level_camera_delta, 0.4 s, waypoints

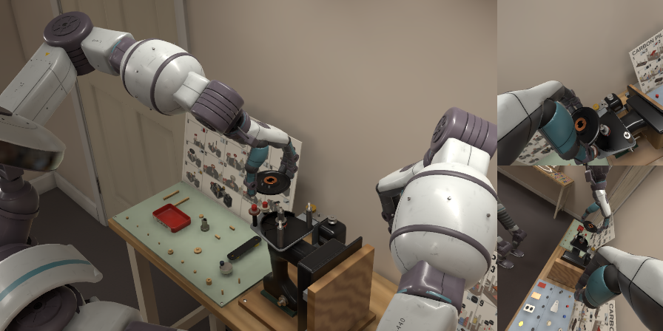R 255 769 895, 9 99 -14, -57 17 81, 0, tips 21 49 153, 25 66 155, 9 55 85. L 13 815 1156, 0 100 0, -75 0 -66, 85, tips 21 -4 153, 34 -110 155, 9 -109 154. Base. Camera 1948, -2 56 83, 100 4 0

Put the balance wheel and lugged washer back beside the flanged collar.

R499500500t500502499i500497499m500500500 L521522480500496499485t501476499i499512500m500512499 B500500500
